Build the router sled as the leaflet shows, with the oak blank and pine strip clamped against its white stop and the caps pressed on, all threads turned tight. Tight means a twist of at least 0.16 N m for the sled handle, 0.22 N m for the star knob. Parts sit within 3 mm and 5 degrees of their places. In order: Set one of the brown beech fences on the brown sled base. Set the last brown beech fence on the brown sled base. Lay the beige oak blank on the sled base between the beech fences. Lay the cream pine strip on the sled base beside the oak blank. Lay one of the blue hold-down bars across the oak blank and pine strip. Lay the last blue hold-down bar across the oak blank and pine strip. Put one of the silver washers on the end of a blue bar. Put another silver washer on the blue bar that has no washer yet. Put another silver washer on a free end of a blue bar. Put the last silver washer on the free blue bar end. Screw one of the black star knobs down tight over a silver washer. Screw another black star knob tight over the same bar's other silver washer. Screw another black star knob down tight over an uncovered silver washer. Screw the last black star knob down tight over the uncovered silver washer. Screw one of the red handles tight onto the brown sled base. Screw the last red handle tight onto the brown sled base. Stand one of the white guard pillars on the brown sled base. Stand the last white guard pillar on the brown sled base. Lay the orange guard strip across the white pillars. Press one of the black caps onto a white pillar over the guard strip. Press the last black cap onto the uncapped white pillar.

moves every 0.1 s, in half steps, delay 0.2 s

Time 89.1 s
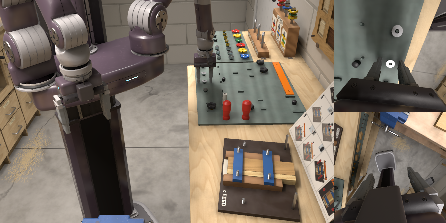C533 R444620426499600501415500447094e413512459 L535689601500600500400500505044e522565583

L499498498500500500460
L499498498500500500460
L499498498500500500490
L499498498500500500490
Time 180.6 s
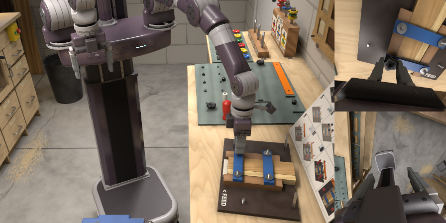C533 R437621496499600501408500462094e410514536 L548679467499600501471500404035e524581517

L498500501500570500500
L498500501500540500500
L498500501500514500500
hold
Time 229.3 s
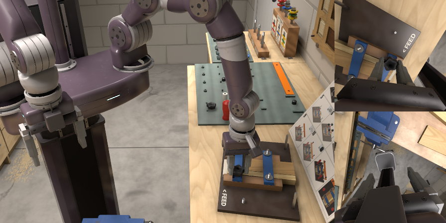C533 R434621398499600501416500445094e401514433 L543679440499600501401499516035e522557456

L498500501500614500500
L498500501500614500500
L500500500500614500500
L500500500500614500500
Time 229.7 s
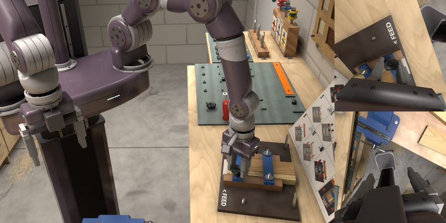C533 R434621398499600501416500445094e401514433 L543679440499600501447499585035e522557456

L500500500500614500500
L500500500500614500500
L500500500500612500500
L500500500500612500500
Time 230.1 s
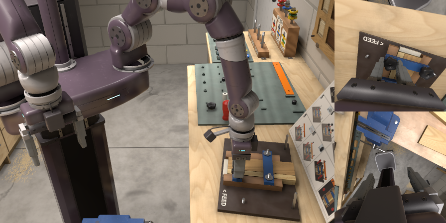C533 R434621398499600501416500445094e401514433 L543679440500600500530500595035e522557456

L500500500500614500500
L499500498500614500500
L499500498500612500500
L499500498500614500500
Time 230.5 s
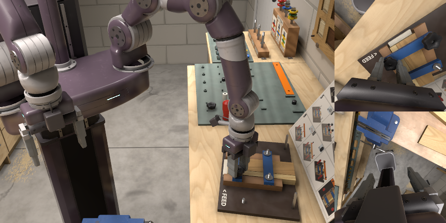C533 R434621398499600501416500445094e401514433 L543679440499600500592500540035e522557456

L499500498500614500500
L497500499500614500500
L497500499500612500500
L497500499500612500500
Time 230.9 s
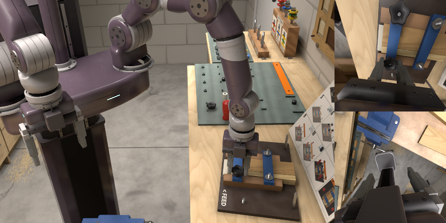C533 R434621398499600501416499445094e401514433 L543679440499600500590501457035e522557456

L497500499500614500500
L497500499500614500500
L497500499500610500500
L497500499500594500500
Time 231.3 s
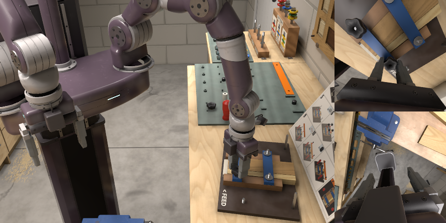C533 R434621398499600501416499445094e401514433 L543679440499600500527501404035e522557456

L497500499500574500500
L497500499500542500500
hold
hold
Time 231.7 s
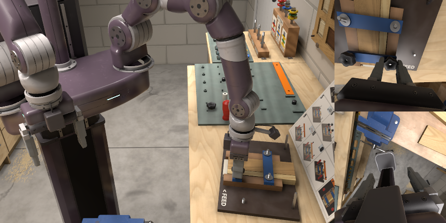C533 R434621398499600501416499445094e401514433 L543679440499600500464500407035e522557456

L498500501500500500514
hold
hold
hold
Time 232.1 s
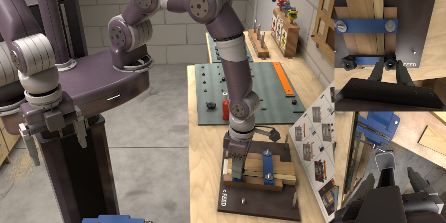C533 R434621398499600501416500446094e401514433 L543679440499600500462500407049e522557456

L498498501500496500500
L496496502500472500500
L498496501500442500500
L498498501500414500500
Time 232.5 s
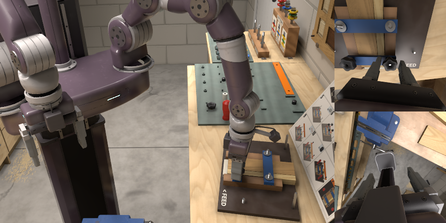C533 R434621398499600501416500446094e401514433 L543679440499600500466500406049e522557456

L498498501500394500500
L498498501500388500500
L498498501500386500500
L498498501502384499500
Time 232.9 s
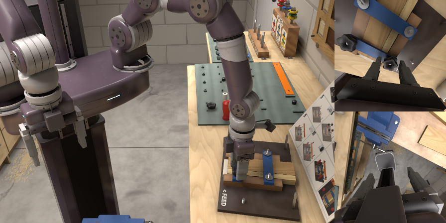C533 R434621398499600501416500445094e401514433 L543679440499600500533501406049e522557457

L498498501502384499500
L498498501500384500500
L498498501500386500500
L498498501500384500500
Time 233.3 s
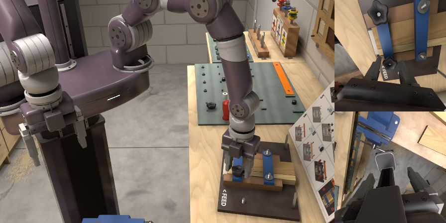C533 R434621398499600501416500445094e401514433 L543679440499600501594501465049e522557456

L498498501500386500500
L498498501500384500500
L498498501500388500500
L498498501500404500500
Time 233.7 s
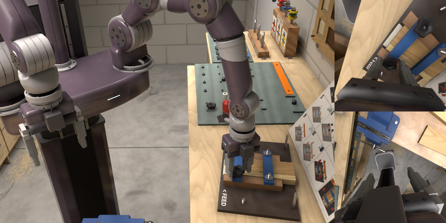C533 R434621398499600501416500445094e401514433 L543679440499600501587501549049e522557456

L498498501500426500500
L498498501500460500500
L498498501500486500460
L496498502499498498460
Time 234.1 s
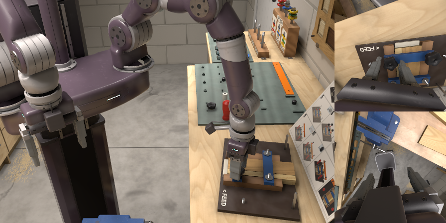C533 R434621398499600501416500445094e401514433 L543679440499600501540500592049e522557456

L496498502499502498465
hold
hold
L496498500500500500500
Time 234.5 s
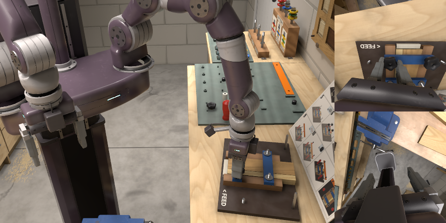C533 R435621398499600501416499445094e401514433 L543679440499600501538500593035e522557456

hold
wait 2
L496502502500528500500
L496504502500556500500
L496504502500582500500
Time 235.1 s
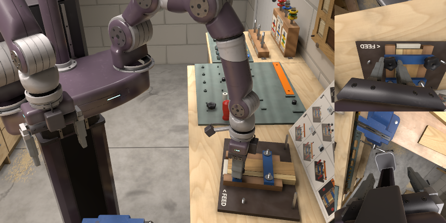C533 R435621398499600501416499445094e401514433 L543679440499600501540500592035e522557456

L496504502500598500500
L496504502500606500500
L498504501500608500500
L498504501500608500500
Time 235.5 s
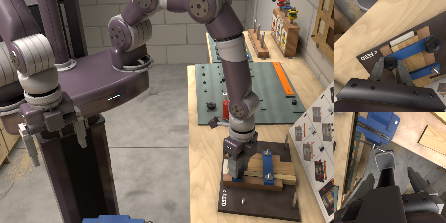C533 R434621398499600501416500446094e401514433 L543679440500600500586500550035e522557456

L498504501500608500500
L498504501501608502500
L498504501501608502500
L499504503500608500500
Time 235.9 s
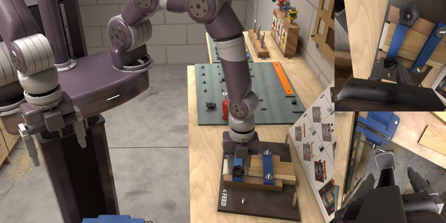C533 R434621398499600501416500445094e401514433 L543679440500600500596500473035e522557456

L499504503500606500500
L501504502500590500500
L500504500500570500500
L500504500500542500500
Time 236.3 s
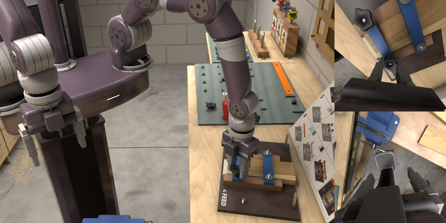C533 R434621398499600501416500445094e401514433 L543679440499600500550500414035e522557456

hold
hold
L500504500502508499517
hold
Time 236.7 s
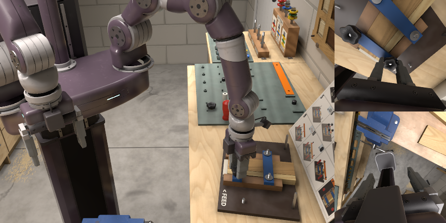C533 R434621398499600501416500445094e401514433 L543679440499600500531500405035e522557456

L500502500500506500500
hold
hold
hold
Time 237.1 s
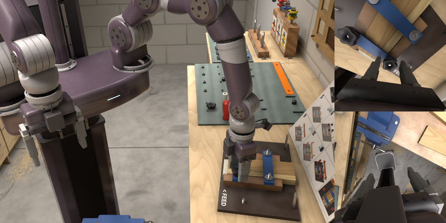C533 R435621398499600501416499446094e401514433 L543680439499600501528501404052e522558456

hold
L498498501
hold
L498496501
L498488501
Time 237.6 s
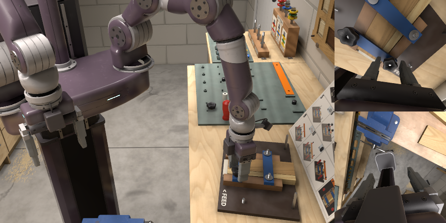C533 R434621398499600501416500445094e401514433 L543680440499600501527501404052e522558456

L497478504
L499466507500494500500
L502458512500486500505
L505462527500472500500
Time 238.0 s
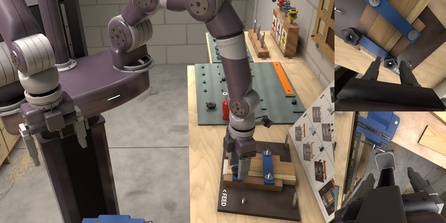C533 R434621398499600501416500445094e401514433 L543675440499600500529501404052e521554458

L512470543500456500500
L516482558500440500500
L516488567500430500500
L515492569500428500500
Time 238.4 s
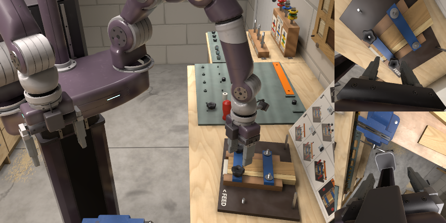C533 R434621398499600501416500445094e401514433 L546669449499600500558500418057e521548464

L514492572502428499500
L511492574502428499500
L508492573502428499500
L506494574502428499500
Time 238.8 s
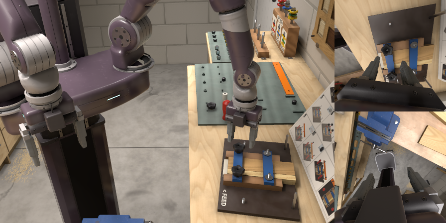C533 R435621398499600501416500445094e401514433 L549668464500600500592500461057e524546475

L506494574500426500500
L504492573500428500500
L500492575502428499500
L499494573502428499500
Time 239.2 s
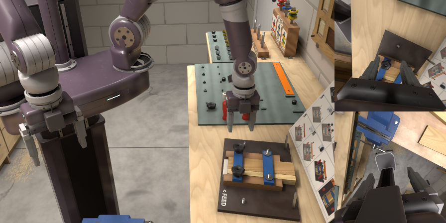C533 R435621398499600501416500445094e401514433 L551666480500600499599500516057e525544486

L496494573500426500500
L494492572500428500500
L492492573503428501500
L491494571503428501500
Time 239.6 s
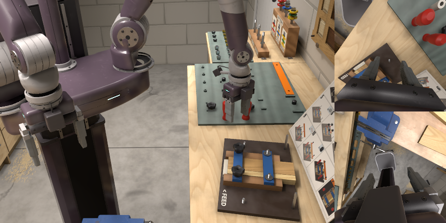C533 R435621398499600501416500445094e401514433 L550665496500600499575500566057e525542497

L490494569500428500500
L487496569500426500500
L485496568502428499500
L484498566502428499500
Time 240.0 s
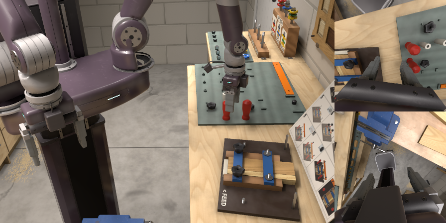C533 R435621398499600501416500445094e401514433 L549664511500600499529501596057e524542507

L481498565500426500500
L479498562500428500500
L479500562501428502500
L478500560501428502500
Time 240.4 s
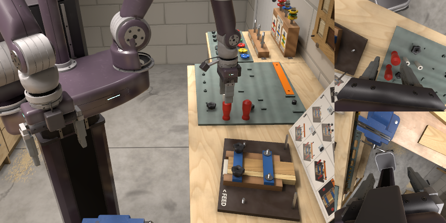C533 R434621399499600501416500445094e401514433 L545664525500600499474501597057e521542517

L477500558502428499500
L476506556502428499500
L474518553502428499500
L478532546500436500500
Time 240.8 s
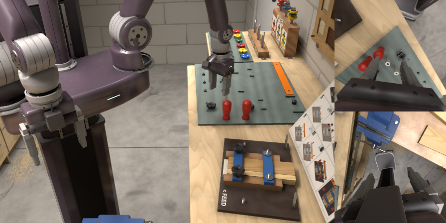C533 R434621399499600501416500445094e401514433 L540665538500600500427500568057e518543525

L482540537500448500500
L486538524503466501500
L491526512503482501500
L496512505502492499500
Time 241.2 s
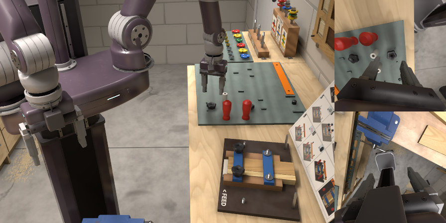C533 R434620399499600501416499446094e401514433 L537673546500600500406500535057e518550533

hold
L499498498500500500500
hold
hold
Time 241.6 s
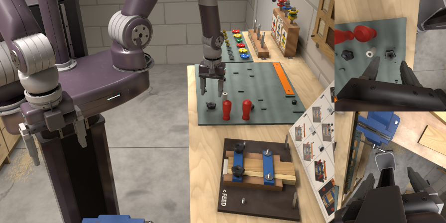C533 R434621399499600501416500446094e401514433 L536675547500600500405500531057e518551534

hold
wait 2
L498498496
hold
hold
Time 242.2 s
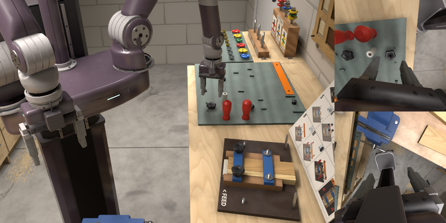C533 R434621399499600501416499445094e401514433 L536675547500600500405500531057e518551534

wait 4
L499508498
L499520498
L497536499
L499546498
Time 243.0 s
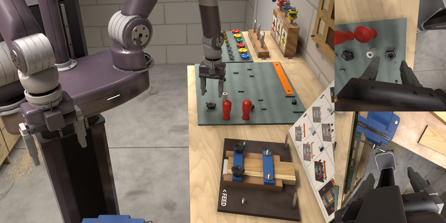C533 R434621399499600501416500445094e401514433 L536677547500600500405500531057e519553534

L499544498
L497534499
L497522499499498498500
L497512499
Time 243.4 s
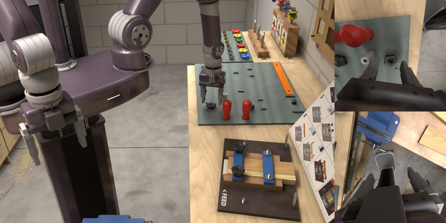C533 R435620399499600501416499445094e401514433 L536686547499600500405499531057e522561536

L499504498500500500500
hold
hold
hold
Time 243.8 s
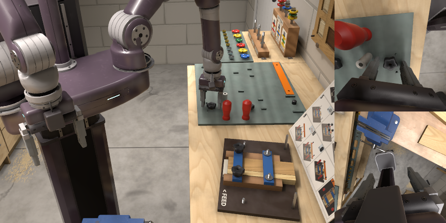C533 R434620399499600501416500446094e401514433 L536689546500600499405500530057e523563537

L497498499500500500460
L497498499500500500460
L499498498500500500460
L500498500500500500490
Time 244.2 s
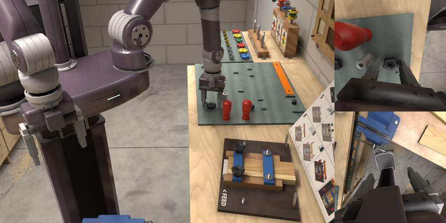C533 R434620399499600501416499445094e401514433 L536689546500600499405500530035e522563537

L500498500500500500490
L497498499500500500490
hold
hold
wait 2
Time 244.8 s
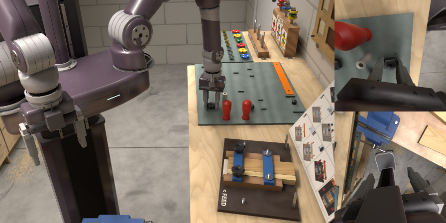C533 R434620399499600501416499445094e401514433 L536689546499600499405500531035e522563537

hold
L499490498
L499478498
L498460496
L501444493500498500500
L505428484500492500500
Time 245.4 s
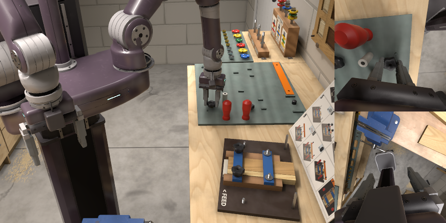C533 R434620399499600501416499445094e401514433 L536684546500600500405500531035e521559536

L510420472500486500500
L519424451500480500500
L526438431498472501500
L531460415497464499500
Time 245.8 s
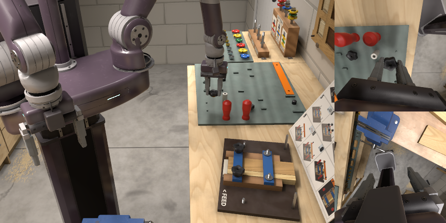C533 R434620399499600500416499446094e401514433 L539668540500600500402500521035e518545527

L537480405497460499500
L540492398497458499500
L542500397497456499500
L541504396497454499500
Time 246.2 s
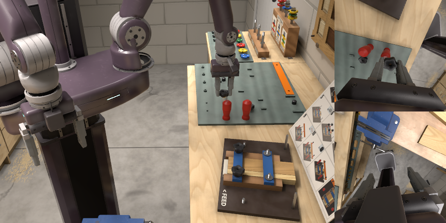C533 R434621399499600500416499445094e401514433 L547663521500600500400500492035e521540513

L540508394497454499500
L540510394499456498500
L539510396499456498500
L539510396497456499500
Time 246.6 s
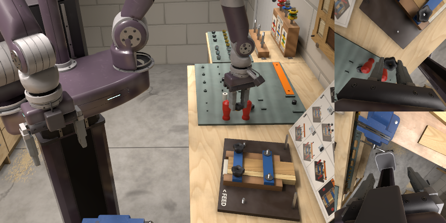C533 R435621398499600500416499445094e401514433 L556665498499600501409500459035e527543498

L539512396497454499500
L539512396499454498500
L535514401499458498500
L530516417497466499500
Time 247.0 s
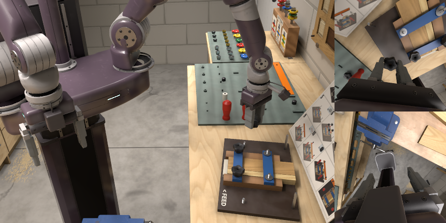C533 R435621398499600501416499445094e401514433 L565667476499600501428500431035e531549483

L524518436497472499500
L514518463497482499500
L505514484499492498500
L500508496
